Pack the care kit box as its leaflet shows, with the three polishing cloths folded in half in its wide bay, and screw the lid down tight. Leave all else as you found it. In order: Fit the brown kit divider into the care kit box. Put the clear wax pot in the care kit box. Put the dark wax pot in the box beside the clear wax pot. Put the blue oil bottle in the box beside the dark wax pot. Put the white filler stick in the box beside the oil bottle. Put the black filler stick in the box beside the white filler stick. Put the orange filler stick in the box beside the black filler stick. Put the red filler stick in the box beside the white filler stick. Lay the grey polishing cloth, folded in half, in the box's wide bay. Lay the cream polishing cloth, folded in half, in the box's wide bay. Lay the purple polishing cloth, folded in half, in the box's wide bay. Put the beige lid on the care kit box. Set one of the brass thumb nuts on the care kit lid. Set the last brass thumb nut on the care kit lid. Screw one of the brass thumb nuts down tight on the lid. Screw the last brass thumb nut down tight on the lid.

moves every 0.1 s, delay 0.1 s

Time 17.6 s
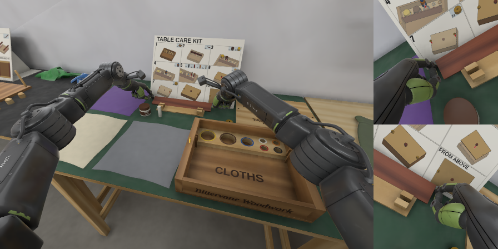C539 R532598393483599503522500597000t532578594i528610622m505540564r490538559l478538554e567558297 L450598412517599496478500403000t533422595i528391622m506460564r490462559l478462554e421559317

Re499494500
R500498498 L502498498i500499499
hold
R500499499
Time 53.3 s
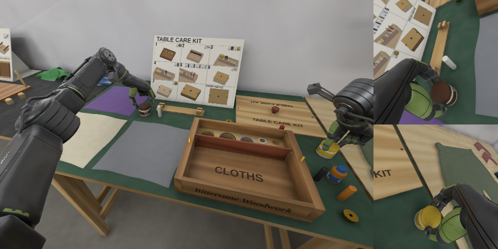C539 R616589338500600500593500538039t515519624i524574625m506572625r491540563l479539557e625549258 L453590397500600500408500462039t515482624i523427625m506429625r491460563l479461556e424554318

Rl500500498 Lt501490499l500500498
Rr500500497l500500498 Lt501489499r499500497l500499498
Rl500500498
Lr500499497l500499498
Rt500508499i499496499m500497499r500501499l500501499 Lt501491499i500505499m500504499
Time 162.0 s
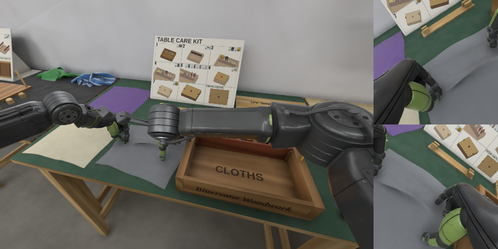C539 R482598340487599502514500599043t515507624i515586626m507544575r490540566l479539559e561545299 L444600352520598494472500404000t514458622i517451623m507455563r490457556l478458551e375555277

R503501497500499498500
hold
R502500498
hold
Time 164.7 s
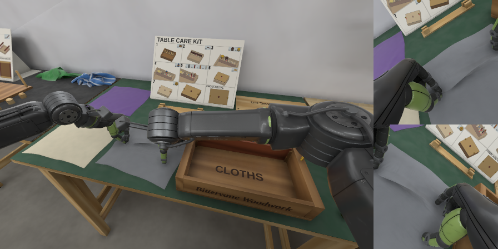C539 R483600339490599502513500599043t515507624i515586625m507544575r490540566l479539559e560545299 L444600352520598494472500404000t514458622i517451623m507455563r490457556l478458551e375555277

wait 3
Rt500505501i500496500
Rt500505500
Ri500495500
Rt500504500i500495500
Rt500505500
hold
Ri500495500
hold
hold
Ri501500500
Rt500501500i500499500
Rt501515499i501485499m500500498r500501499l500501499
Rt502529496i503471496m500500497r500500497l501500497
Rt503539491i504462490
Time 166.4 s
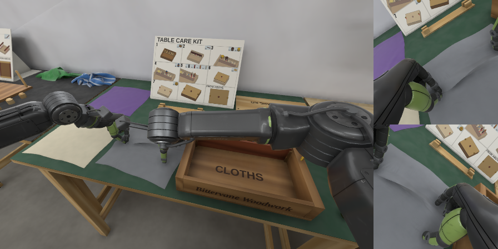C539 R483599340490599502513500599035t515512624i515580625m507544574r490540565l479539559e560545299 L444600352520598494472500404000t514458622i517451623m507455563r490457556l478458551e375555277

Rt503536489i504466488m500500497r500500497l501500497
R500500500t502526490i503478490m500500497r500500497l501500497
R500500500t502520492i503483493m500500497
R500501500t502520492m500500497r500500497l500500498
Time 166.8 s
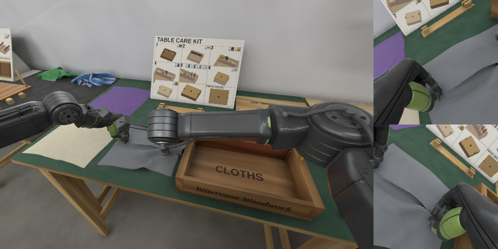C539 R483600339490599501513500599000t517539620i517554620m507544570r491540561l479539555e560545299 L444600352520598494472500404000t514458622i517451623m507455563r490457556l478458551e375555277

Rt502522491i503481492m500500497r500500497l500500498
R501502500t502523490i503479490m500500497
R501502501t502524489i503477489m500500497r499501498l500501498
R500503501500500500500t502525488i504476488m500500497
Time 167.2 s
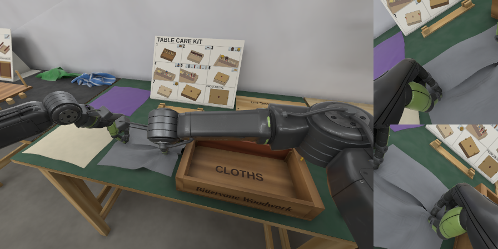C539 R483600340490599502513500599000t517539621i518554622m507544566r491540558l479539553e560545299 L444600352520598494472500404000t514458622i517451623m507455563r490457556l478458551e375555277

R500503500t502526487i504475487
Rt503527487i505475487m500501498r500501499l500501499
R501502500
Rt503528487i505474487r500501499l500501499
Ri505474486r500501499
Rt503529486r500502499
Rt503530485i505472484l500501500
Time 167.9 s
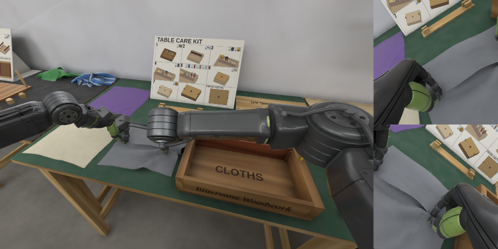C539 R482599340490599502513500599000t516539622i517553623m507545563r490542556l478541551e560545299 L444600352520598494472500404000t514458622i517451623m507455563r490457556l478458551e375555277

R501502499
hold
Ri505472484
hold
hold
Rt503531485
hold
hold
Ri506471484
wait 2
Rt503532484i506471483
R501502499 L500502499
R501500499e499507501 L500500499
R501499500i506470483 L500498499
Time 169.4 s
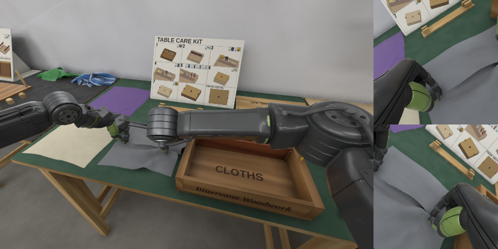C539 R482599340490599502513500599000t516539623i517553624m507545563r490543556l478542551e560545299 L444600352520598494472500404000t514458622i517451623m507455563r490457556l478458551e375555277

R501497500 L501496499t506470485
R501494500 L501493498
R501492500t503533483 L501490498
R501491500 L500489498t506470484i506529482
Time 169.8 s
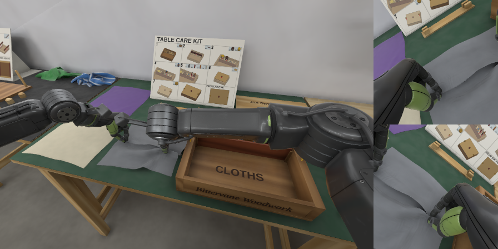C539 R482597340490599501513500599000t516538623i517553624m507545563r490543556l478542551e560546298 L444598352519598494472499404000t513458622i517450624m507455563r490457556l478458551e375554277

R501492500i506470482 L500491498
R501495500
hold
Li506529482
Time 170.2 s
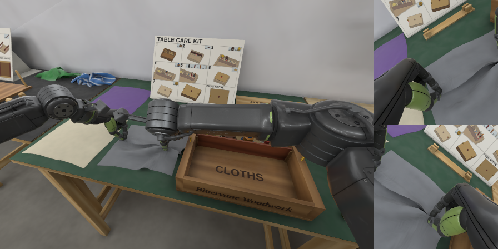C539 R483595341490599501513500599000t516538623i517553624m507545563r490543556l478542551e560544298 L444596351520598494472499404000t512457622i517451624m507455563r490457556l478458551e375554277

Lt506476488i505524487m500500498r500499498l500499499
Rt503532484i506472483 Lt505480490i504520489
Rt501518492i502485492m500500502r500499502l500499501 Lt504494496i502506496m500501502r500501502l501501501
R501500499t499494500i499508500m500499504r500499504l501498505 L501499499t502514500i500485501m500503506r500504505l502504504
R501501500499500500500t499480501i499521501m499499510r500498509 L501500500499500500500t501526501i499473502m500502512r500503509l501503508
R501501500t499478501i499524502l500499504 L501501501i498474503r500501506l500501505
R501501500i499518501r500499505 Lt500516501r500500503l500500503
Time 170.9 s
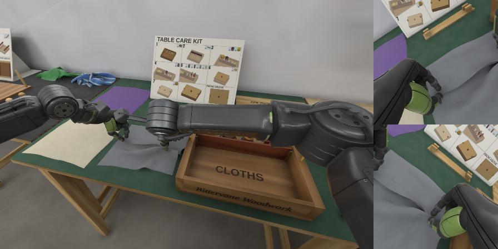C539 R483596341490599501513500599002t516534623i516559624m507544567r490542560l479540555e560545298 L444596352520598493472499404005t514468622i517439625m507457568r490460560l479461554e375554277

R501501500499500501500t500494500i500506500m500500502l500500502 L501500500499500500500i499495500m500499503r500500502l500500502
R502501500m500500502r500500501 L501500500t501501501i499500500r500500502
R502500500i500499500 L501501501499500501500t500499501r500500502l500500502
R501501500l500500501 Lt501499501i500501500r500500502
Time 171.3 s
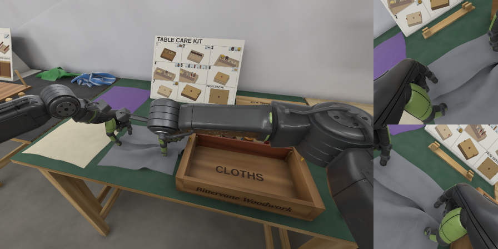C539 R483597341489599499513502599027t515518624i515576625m506543573r490541565l478540557e561545298 L444597352520598492472497404029t514484624i516423626m507456574r490460564l479461558e376554278

R501501501499500500500l500500501 L501500500i500501499
R501501500 L501500500499500500500t501499500
R501501500499499501500 L502501501
Rl501499501 Lt500499500
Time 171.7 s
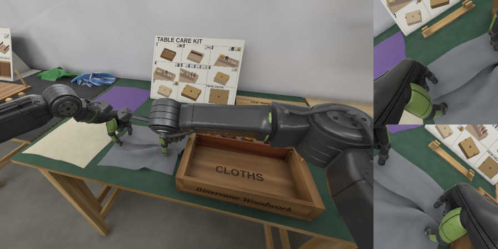C539 R483597342489599498513503599026t515518624i515575625m506544574r490541566l478540558e561546298 L444597353519598490472496404028t515483624i515424626m507456575r490460566l478461559e376554279

R502500500 L501500500499500500500t500499500
hold
R501500499
hold
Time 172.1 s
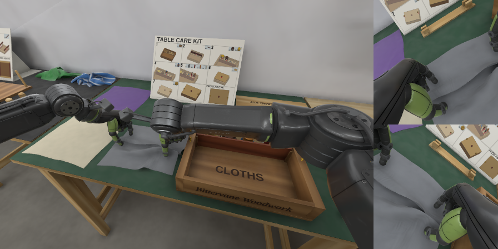C539 R483598342488599498512504599026t515518624i515575625m506544574r490541566l479539559e561546298 L444598353519598489472495404027t515482624i515424625m507456575r490460566l478461559e377554280

R501499499499500500500
hold
hold
hold
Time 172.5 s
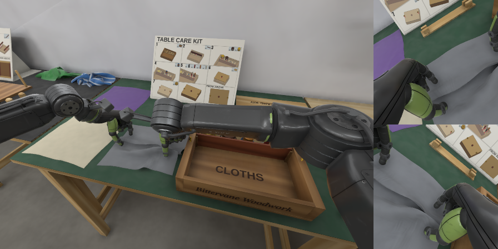C539 R483598342488599497512505599026t515518624i515575625m506544574r490541566l479539559e561547298 L444598353519598489472495404027t515482624i515424625m507456575r490460566l478461559e377554280

R500500499 L501500499
hold
R501501499 L501500499
R501501499 L501500499
L501500499
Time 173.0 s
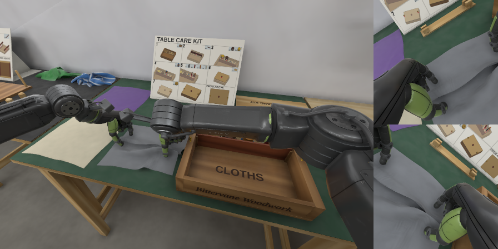C539 R483599342488599497512505599026t515518624i515575625m506544574r490541566l479539559e561547298 L444599353519598489472495404027t515482624i515424625m507456575r490460566l478461559e377554280

R500500499 L501500499
R500501499 L501500499
L501501499
hold
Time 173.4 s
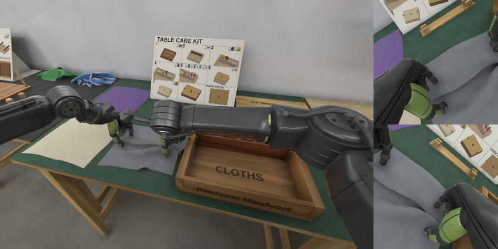C539 R483599342488599497512504599026t515518624i515575625m506544574r490541566l479539559e561547299 L444599353519598489472495404026t515482624i515424625m507456575r490460566l478461559e377554280

R500501499500500500500i499500501 L501501498
hold
hold
Li500501500
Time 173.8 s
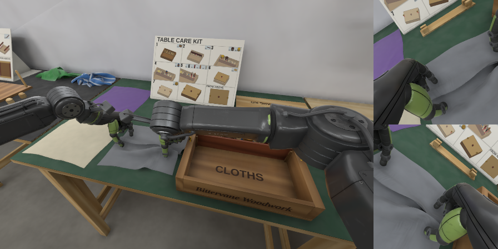C539 R483599342488599498512504599026t515518624i515575626m506543574r490541566l479539559e561547299 L444599353519598490472495404026t515482624i515424625m507456575r490460566l478461559e377554280

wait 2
R501501499 L501500500
R502501501i500501500 L501501501
R502501503 L502501502i500501501
R503501505i500501500 L502500503
R503501507i500503500 L502501505
